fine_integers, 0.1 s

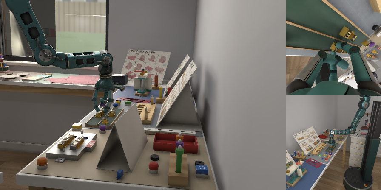R 456 29 34, -16 -39 -91, -35 -84 42, 25, tips 0 30 107, 15 8 155, -14 8 155. Base. Camera 282 -1251 372, 27 94 -20, 96 -27 4
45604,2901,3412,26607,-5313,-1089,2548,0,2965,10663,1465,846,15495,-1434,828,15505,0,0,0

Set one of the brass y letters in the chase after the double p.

45601,2905,3788,26618,-5311,-1103,1092,0,2974,10607,7,-30,14728,44,-59,14706,1,4,0
